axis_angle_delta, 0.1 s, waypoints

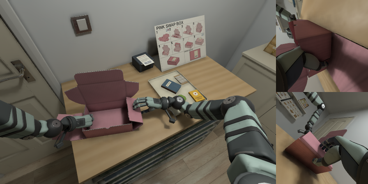R 492 -116 70, 12 81 -57, 10 56 82, 45, tips 12 11 105, 18 69 106, 3 68 105, -11 69 102. L 529 143 16, 65 3 -76, 8 99 11, 0, tips 10 -29 104, 17 -39 104, 4 -41 103, -11 -41 101. Base. Head -14 49. Camera 128 -21 636, 64 -16 -75, -25 -97 0

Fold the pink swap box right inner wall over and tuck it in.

right position: -0.1 3.6 1.0; rotation: -0.99 0.15 0.02 10.6; gripper: 4.5; thumb: 0.0 0.0 0.0; index: 0.0 0.0 0.0; middle: 0.0 -0.1 0.0; ring: 0.0 0.1 0.0
left position: 0.0 0.2 -1.0; rotation: 0.15 -0.90 -0.41 0.9; thumb: 0.4 -1.5 -0.5; index: 0.0 0.5 -0.3; middle: 0.0 0.0 0.0; ring: 0.1 -0.1 0.0
base: 0.0 0.1 0.0
head: 1.0 -0.1
